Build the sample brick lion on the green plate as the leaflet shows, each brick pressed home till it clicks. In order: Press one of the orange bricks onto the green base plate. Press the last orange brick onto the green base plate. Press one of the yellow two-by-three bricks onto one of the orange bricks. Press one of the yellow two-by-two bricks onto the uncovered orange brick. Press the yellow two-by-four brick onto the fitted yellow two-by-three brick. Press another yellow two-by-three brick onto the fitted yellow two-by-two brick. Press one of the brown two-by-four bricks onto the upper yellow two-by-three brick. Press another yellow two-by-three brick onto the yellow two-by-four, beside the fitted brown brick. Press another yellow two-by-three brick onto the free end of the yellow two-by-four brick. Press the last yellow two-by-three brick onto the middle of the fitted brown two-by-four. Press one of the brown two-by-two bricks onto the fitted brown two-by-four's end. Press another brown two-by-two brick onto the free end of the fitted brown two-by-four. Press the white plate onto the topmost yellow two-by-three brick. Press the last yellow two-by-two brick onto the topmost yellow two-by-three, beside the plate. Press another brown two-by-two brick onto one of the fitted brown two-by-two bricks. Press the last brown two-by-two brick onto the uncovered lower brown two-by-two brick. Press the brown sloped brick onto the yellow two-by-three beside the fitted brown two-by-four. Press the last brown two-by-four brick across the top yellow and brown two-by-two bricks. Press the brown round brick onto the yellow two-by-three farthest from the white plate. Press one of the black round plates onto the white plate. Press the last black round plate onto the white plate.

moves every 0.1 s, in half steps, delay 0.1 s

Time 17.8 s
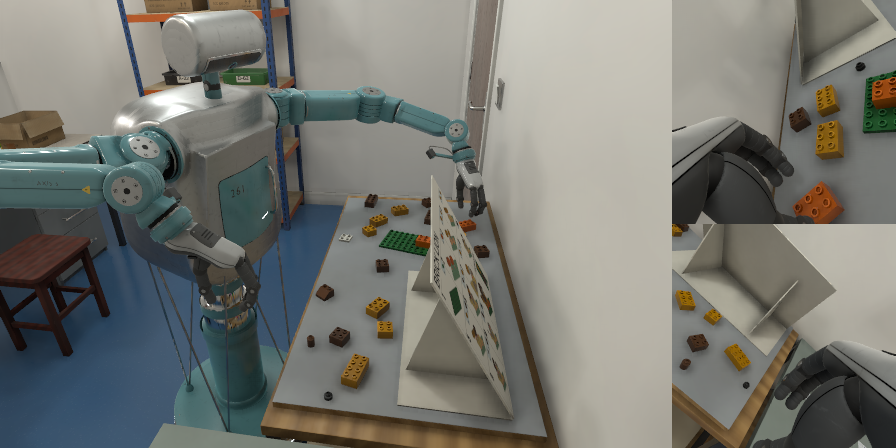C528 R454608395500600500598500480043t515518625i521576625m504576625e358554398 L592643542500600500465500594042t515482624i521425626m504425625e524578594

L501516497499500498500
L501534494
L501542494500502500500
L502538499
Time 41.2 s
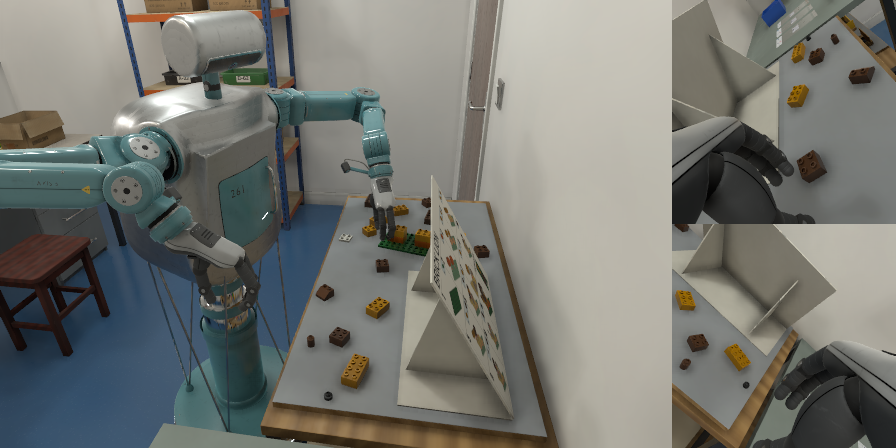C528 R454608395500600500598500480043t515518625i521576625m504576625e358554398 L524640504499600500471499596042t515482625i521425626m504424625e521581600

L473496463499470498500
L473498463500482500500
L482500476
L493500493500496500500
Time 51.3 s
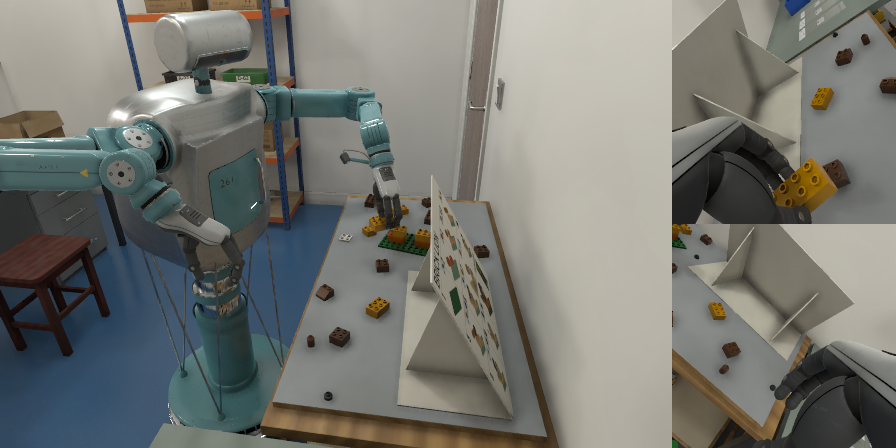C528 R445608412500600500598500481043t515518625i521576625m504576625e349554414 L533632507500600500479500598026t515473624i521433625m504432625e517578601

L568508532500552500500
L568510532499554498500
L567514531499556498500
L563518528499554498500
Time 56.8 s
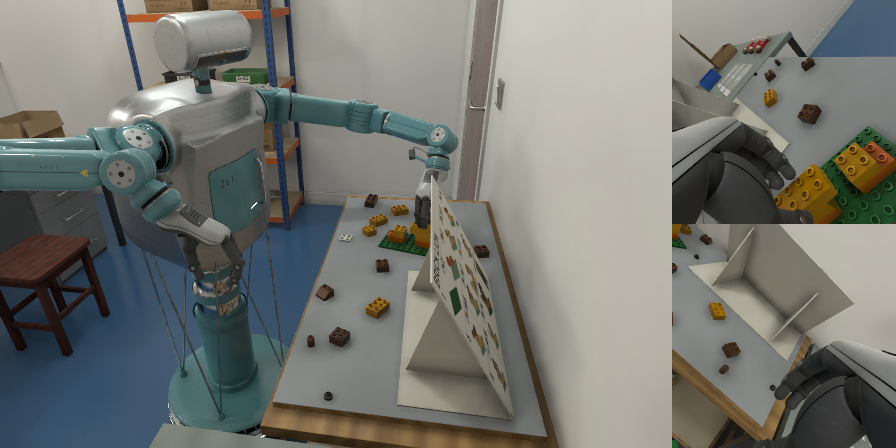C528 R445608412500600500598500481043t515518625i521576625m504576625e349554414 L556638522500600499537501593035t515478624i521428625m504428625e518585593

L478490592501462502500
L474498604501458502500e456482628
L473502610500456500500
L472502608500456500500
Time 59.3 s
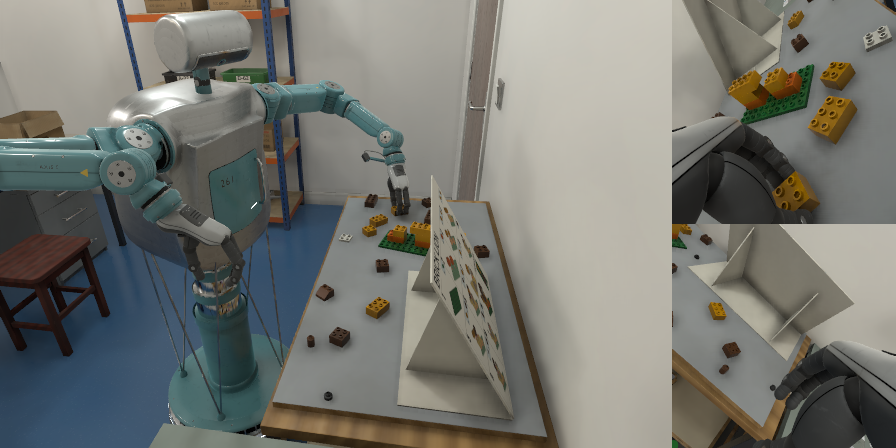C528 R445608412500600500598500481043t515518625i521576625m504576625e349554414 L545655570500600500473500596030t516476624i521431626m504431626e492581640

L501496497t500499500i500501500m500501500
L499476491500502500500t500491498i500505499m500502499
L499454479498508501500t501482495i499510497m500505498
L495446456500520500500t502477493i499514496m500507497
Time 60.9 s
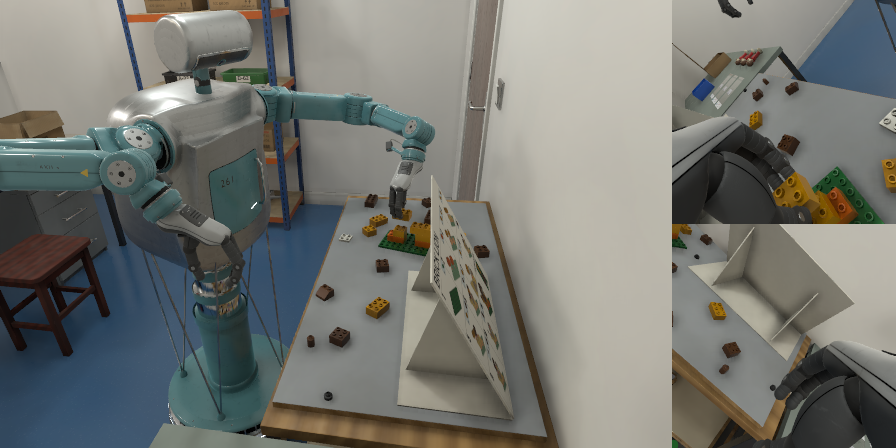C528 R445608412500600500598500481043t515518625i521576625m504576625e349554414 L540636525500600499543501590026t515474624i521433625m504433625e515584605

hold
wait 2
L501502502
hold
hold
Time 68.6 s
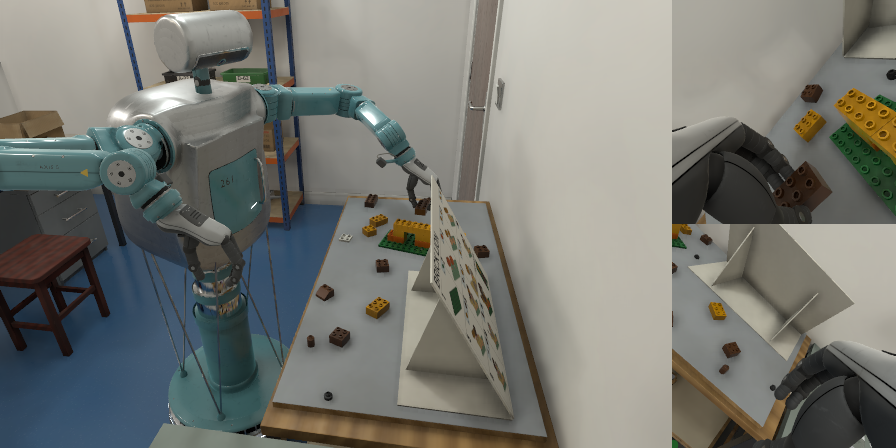C528 R445608412500600500598500481043t515518625i521576625m504576625e349554414 L556638542501600500409501541026t516473624i521432625m504432625e509580620

L435462428498504501500m500508497e523488462
L442472435498504501500
L451486446500504500500
L466508462
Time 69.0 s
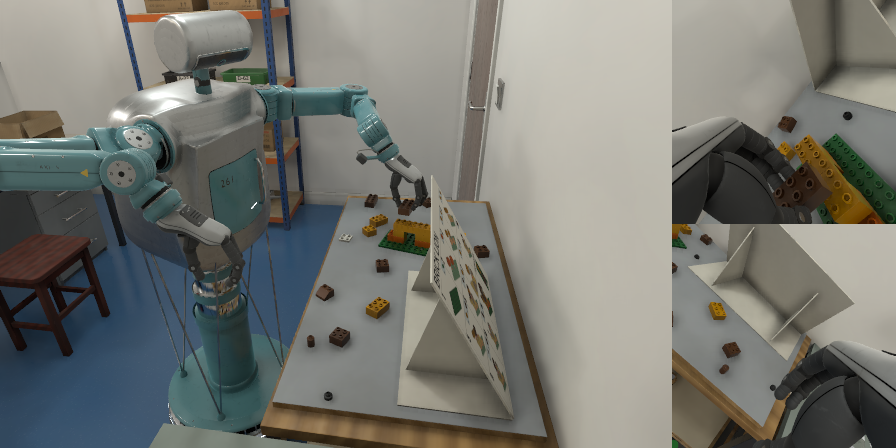C528 R445608412500600500598500481043t515518625i521576625m504576625e349554414 L543632528501600500410501543026t516474624i521433625m504432625e513579612

L481524479
L493522493
hold
L500502500
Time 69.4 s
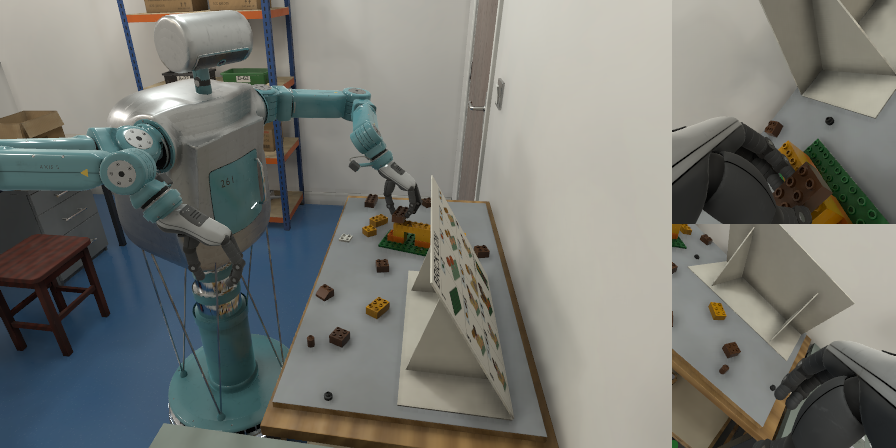C528 R445608412500600500598500481043t515518625i521576625m504576625e349554414 L541636525501600500410501543026t516474624i521433625m504432625e514581609

hold
L500502500
L500506500500504500500
L500510500
L502508499500504500500
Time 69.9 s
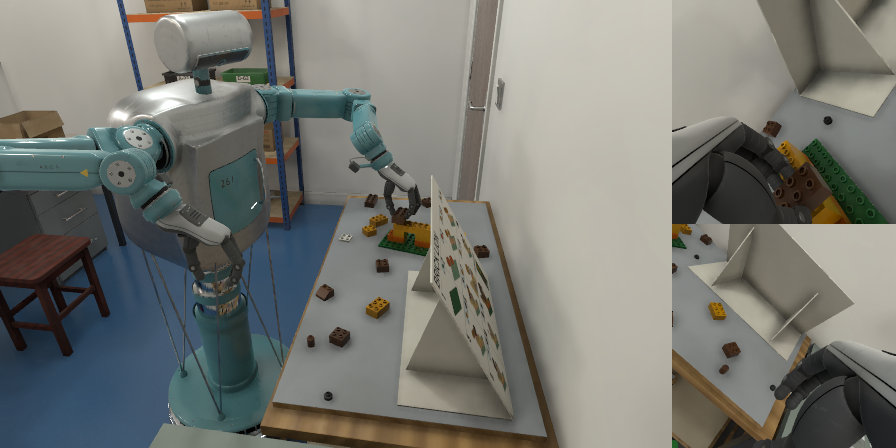C528 R445608412500600500598500481043t515518625i521576625m504576625e349554414 L541637525501600500411501545026t516474624i521433625m504432625e514582610

L502504499
hold
hold
L500504500
L500508500
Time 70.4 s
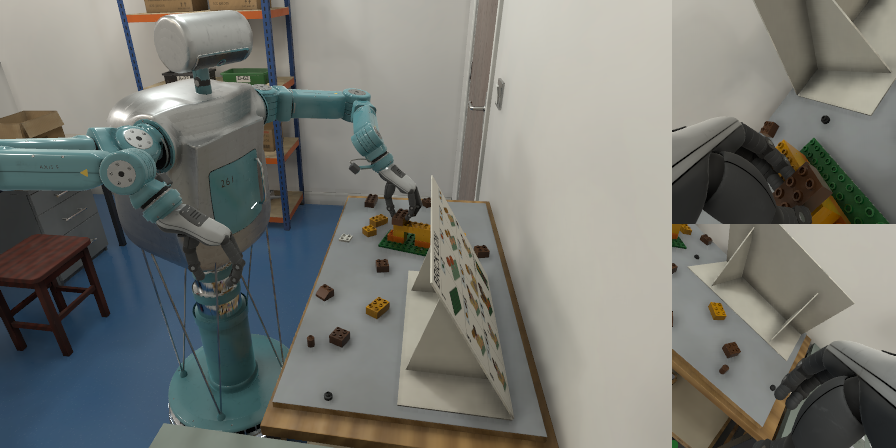C528 R445608412500600500598500481043t515518625i521576625m504576625e349554414 L541638525501600500411501546026t516474624i521433625m504432625e514582610

L500510500
L500512500
L500516500
L500518500
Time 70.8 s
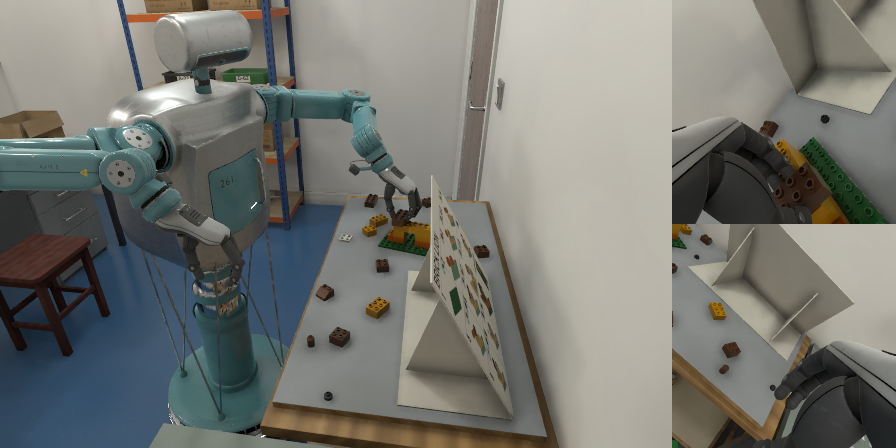C528 R444608412500600500598500481043t515518625i521576625m504576625e349554414 L541639525501600499411502546026t516474624i521433625m504433625e514583609

L501516502
hold
hold
L498508501
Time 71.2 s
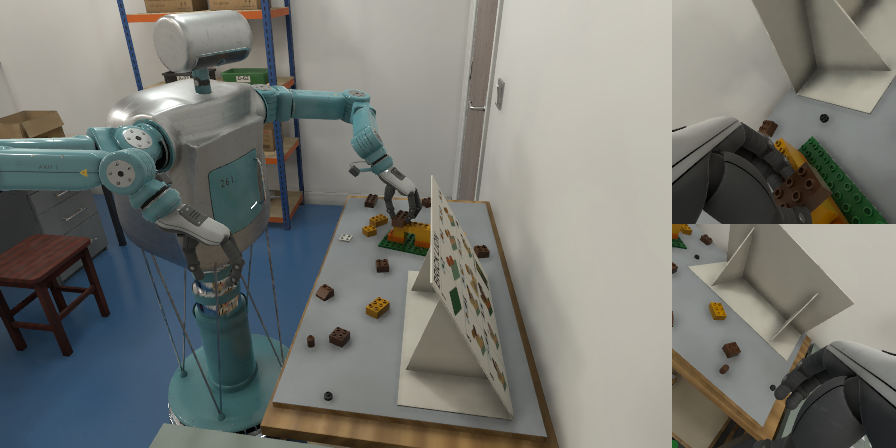C528 R444608412500600500598500481043t515518625i521576625m504576625e349554414 L541639525501600499411502546026t515474624i521433625m504433625e514583609

L498502501
L500502500
L500502500t501484496i499509497m500505498
L500500500t500495499i500503499m500502499
L500498500t500501500i500499500m500499500
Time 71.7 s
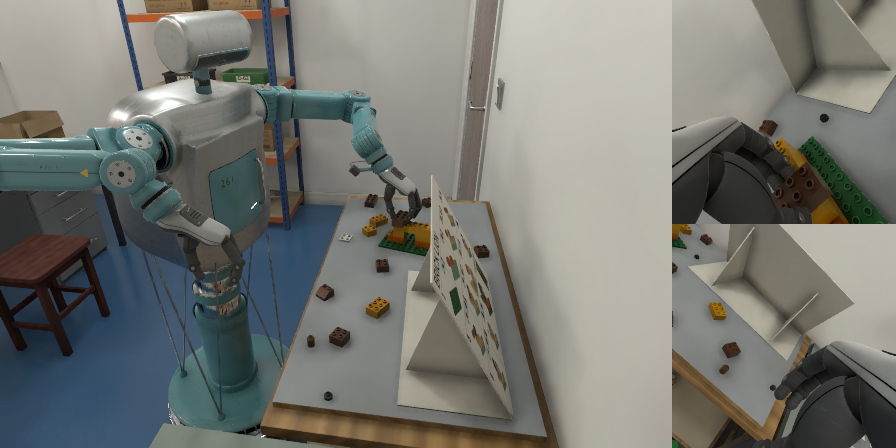C528 R445608412500600500598500481043t515518625i521576625m504576625e349554414 L541639525501600500411501546028t515475624i521432625m504432625e514583609

Lt500501500m500499500
L499492498t500502500i500498500m500498500
L495476492t500502500i500498500m500498500
L490460478t500502500i500498500m500498500
L481464453500504500500t500505500i500495500m500495500e516482459
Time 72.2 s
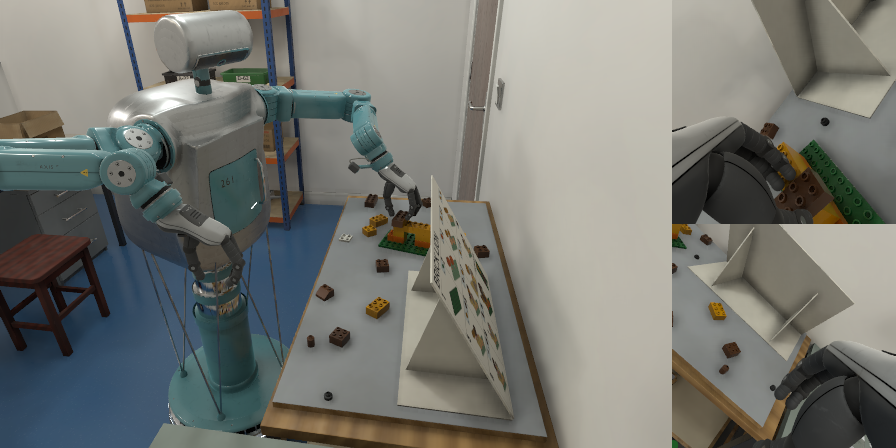C528 R445608412500600500598500481043t515518625i521576625m504576625e349554414 L540634523501600500411501546033t515477624i521429625m504429625e514581608

L470476427500508500500i500495500m500495500
L462488408500510500500
L460496397500510500500
L460500393500510500500e511502395
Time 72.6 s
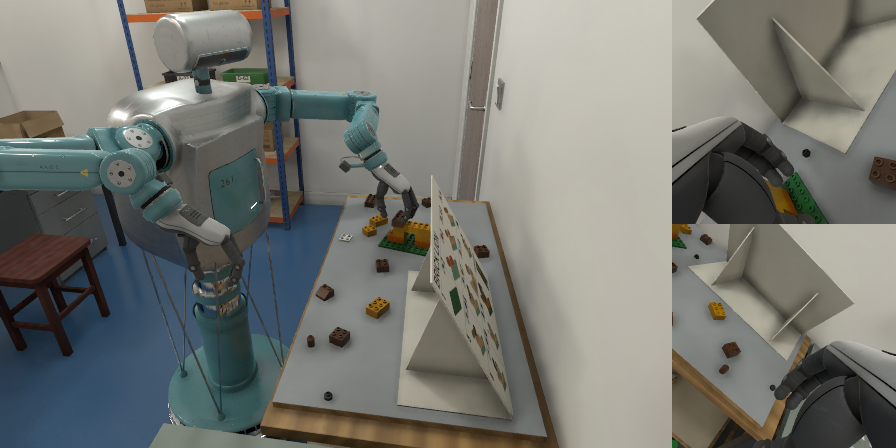C528 R445608412500600500598500481043t515518625i521576625m504576625e349554414 L532631501501600500415501552042t515481624i521425625m504425625e519581591

L461504392500510500500e504500395
L466506391500510500500e495504396
L469510392500510500500e486508397
L473514391500510500500e478510400
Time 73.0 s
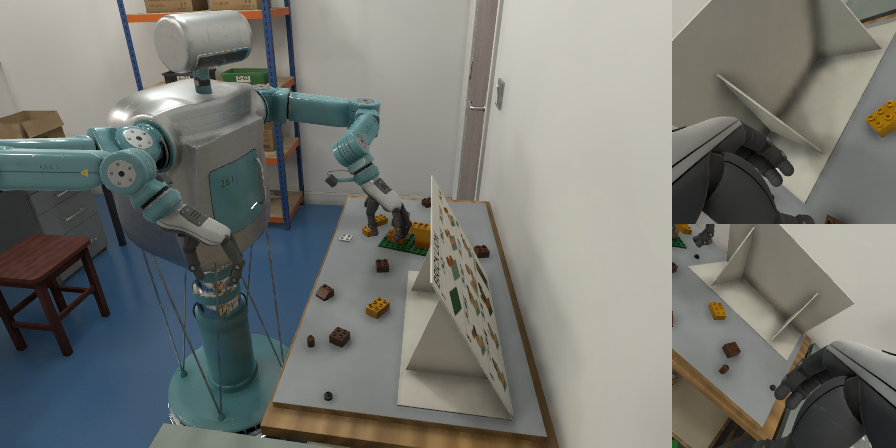C528 R445608412500600500598500481043t515518625i521576625m504576625e349554414 L524633478500600501419500558042t515482624i521425625m504425625e518581568

L476516392498510501500e472510401
L479518397498510501500e466510406
L483520407499510498500e461510418
L487524420499508498500e462512429
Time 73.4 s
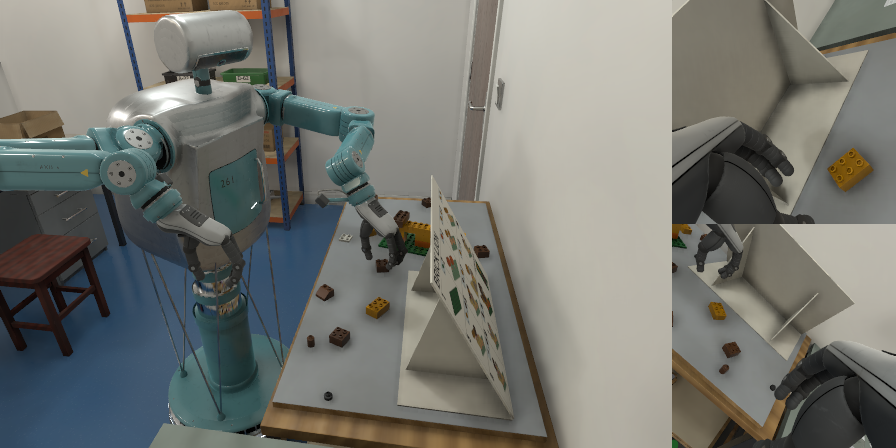C528 R445608412500600500598500481043t515518625i521576625m504576625e349554414 L520636459500600501423499563042t515482624i521425625m504425625e510583548

L491528437499506498500
L495534458
L498534478497502499500
L500522493
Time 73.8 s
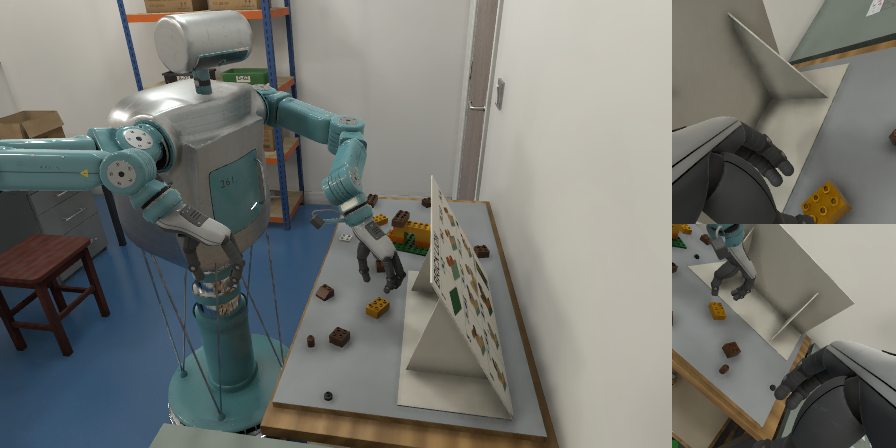C528 R445608412500600500598500481043t515518625i521576625m504576625e349554414 L518643449500600500425500566042t515482624i521425625m504425625e504587539

L502508499
L500502500500500500500
hold
L500502500
L500514500
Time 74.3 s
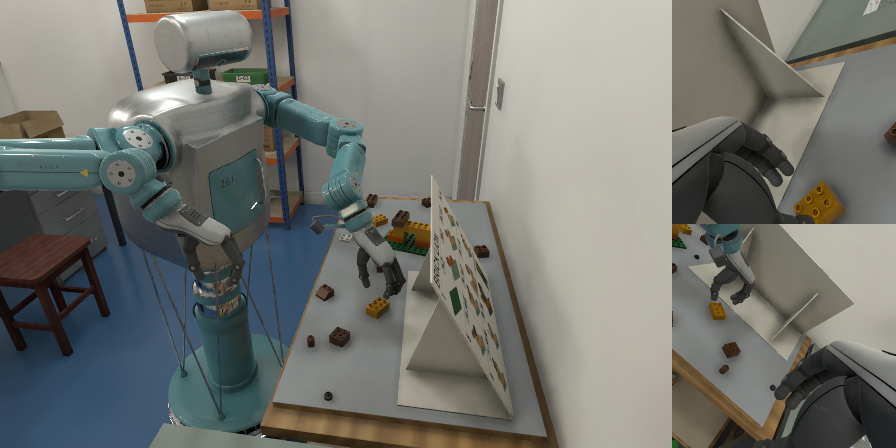C528 R445608412500600500598500481043t515518625i521576625m504576625e349554414 L519644449500600500425500566042t515482624i521425625m504425625e504588538

L502530499
L502538499
L500538500
L497532499
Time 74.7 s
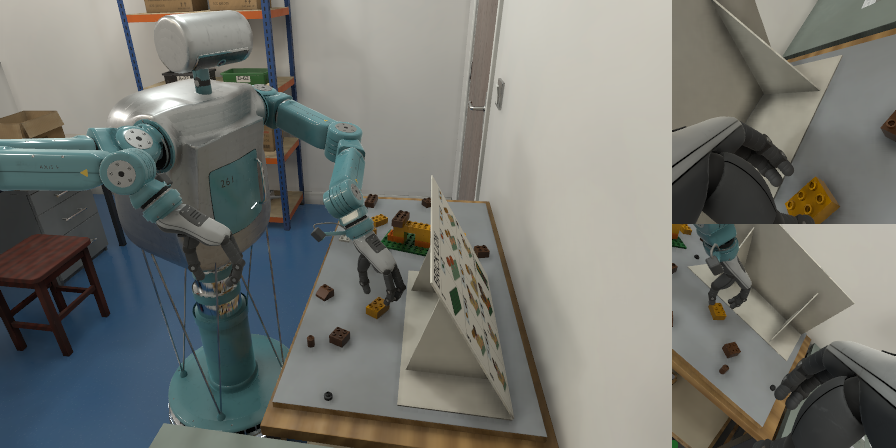C528 R445608412500600500598500481043t515518625i521576625m504576625e349554414 L519651449500600500425500566042t515482624i521425625m504425625e502592538

L500524500t500497500i500502500m500503500
L500516500t500495500i500504500m500505500
Li500504500
L500504500t500496500i500504500m500505500
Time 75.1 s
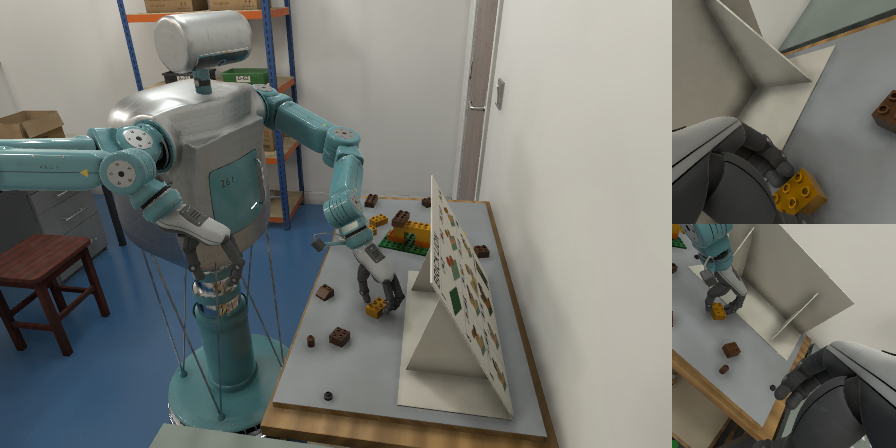C528 R445608412500600500598500481043t515518625i521576625m504576625e349554414 L519655449500600500425500566034t515478624i521428625m504429625e501594538

Lt500497500i500504500m500505500
L500500500t500497500i500504500m500505500
L501494502t500502500i500504500m501500500
L503476508500502500500i500504500m500499500e513480509
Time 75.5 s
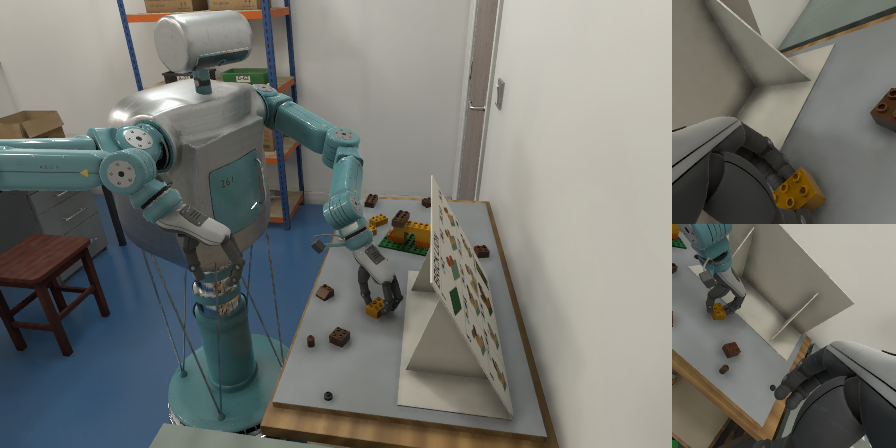C528 R445608412500600500598500481043t515518625i521576625m504576625e349554414 L519655449500600500425500566029t515476624i521431625m504432626e501594538

L504454517500508500500t500495499i500502499m500502499
L507442536500520500500t501483496i499506498m500506498
L512440559500534500500t502475493i499511496m500509497
L516436580501544502500t502476493i499514496
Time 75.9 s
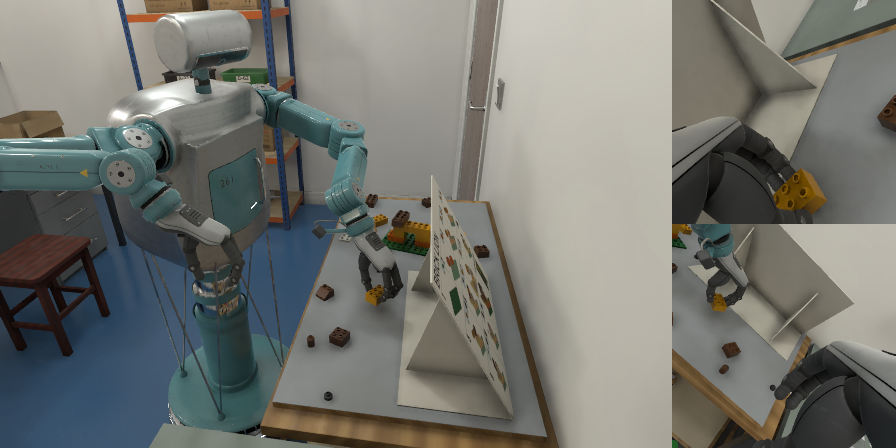C528 R445608412500600500598500481043t515518625i521576625m504576625e349554414 L520645454501600500432500573027t515475624i521433625m504433625e510587548

L517434596501552502500m500509497
L520436606500554500500e542460625
L527440609500556500500m501509497e528462625
L535450610501556502500e514474615
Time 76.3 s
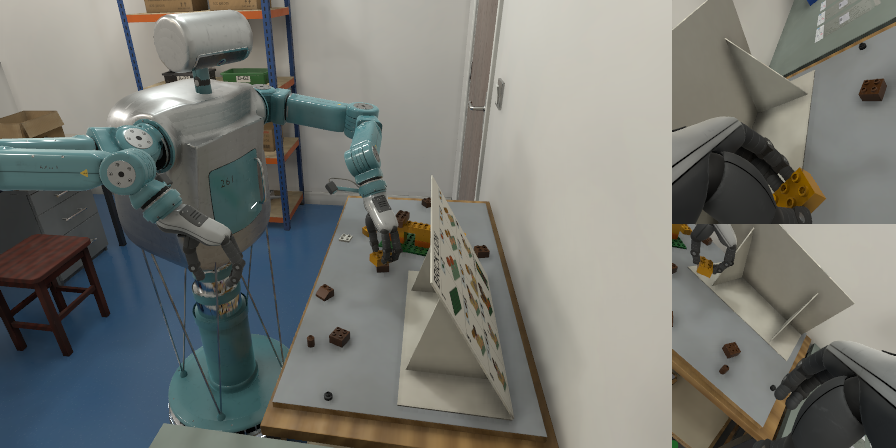C528 R445608412500600500598500481043t515518625i521576625m504576625e349554414 L525630478501600500468501595026t516474624i521433625m504433625e519580574

L544460609499556503500e503486605
L558476608499556503500
L565486605501554502500
L567496600501552502500
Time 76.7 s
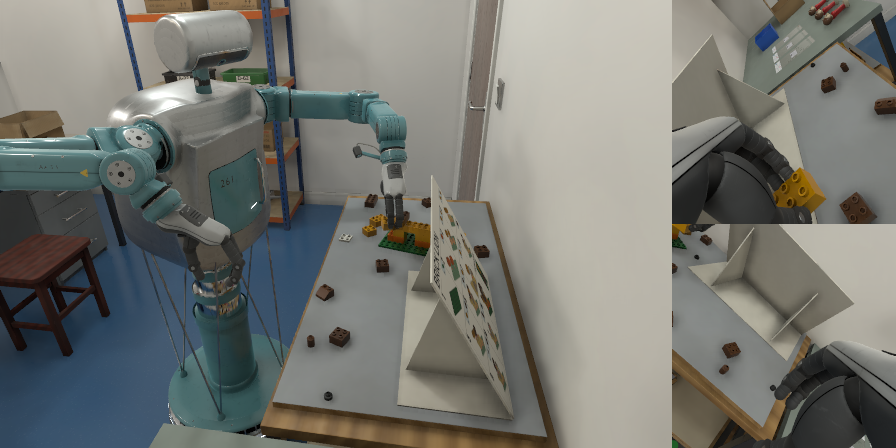C528 R445608412500600500598500481043t515518625i521576625m504576625e349554414 L534625498500600499503501600026t516474624i521433625m504433625e519579593

L566502591500550500500
L558512579500544500500
L548520567501536502500
L531530544501524502500
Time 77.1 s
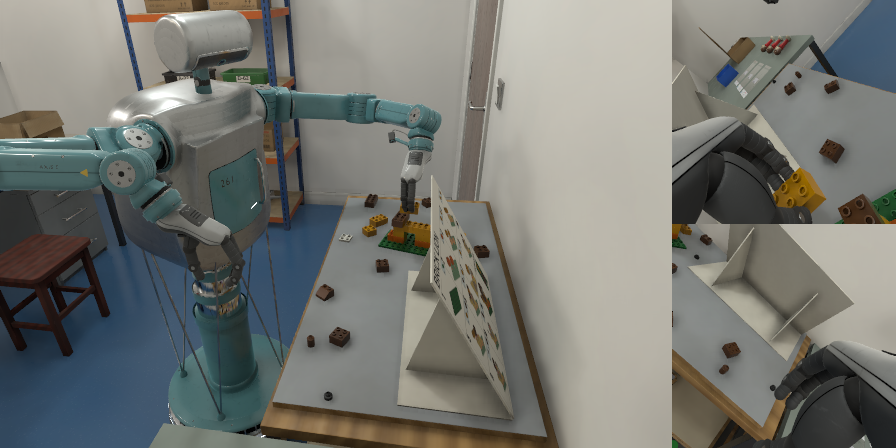C528 R445608412500600500598500481043t515518625i521576625m504576625e349554414 L547626516500600499536501593026t516474624i521433625m504433625e518582595

L517536522500512500500
L507524507
hold
L500500500502500499500
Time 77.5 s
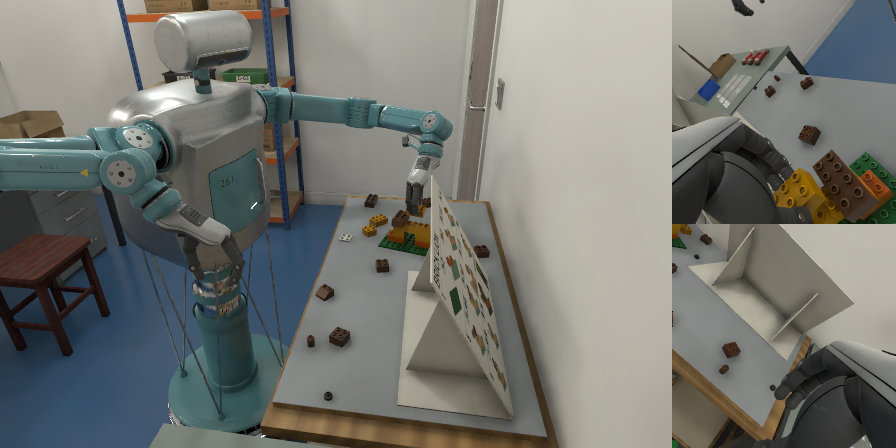C528 R445608412500600500598500481043t515518625i521576625m504576625e349554414 L550631521499600499544501590026t516474624i521433625m504433625e518584594

hold
L500502500
L501506497498504497500
L498512497497506495500
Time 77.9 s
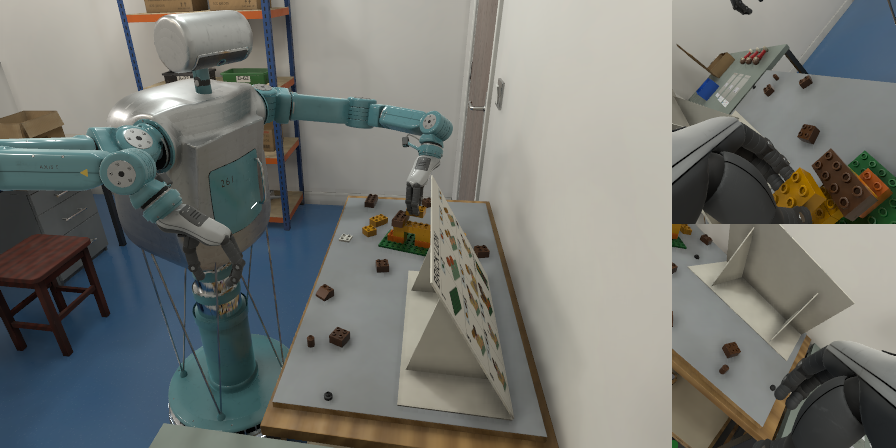C528 R445608412500600500598500481043t515518625i521576625m504576625e349554414 L550631521500600499544501590026t516474624i521433625m504433625e518584594

L496526498e499506503
L497538502499502498500e498510504
L497528502
L498510501
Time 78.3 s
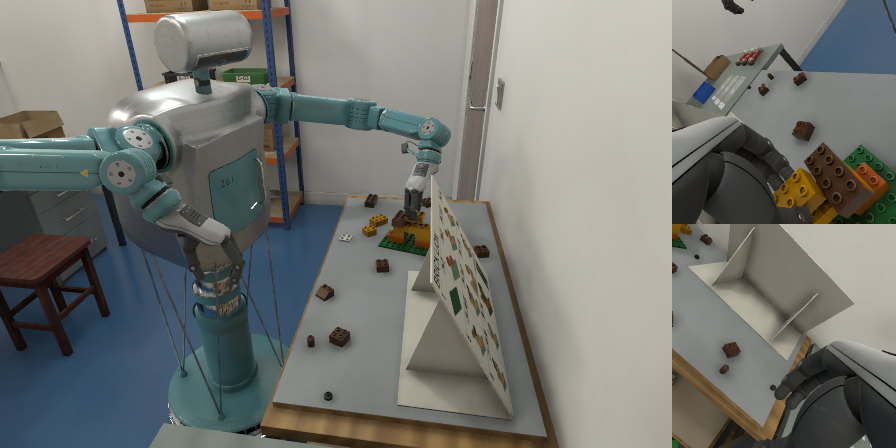C528 R445608412500600500598500481043t515518625i521576625m504576625e349554414 L550637521502600498547501588026t516474624i521433625m504433625e517586595

hold
hold
L500504500
L498508501
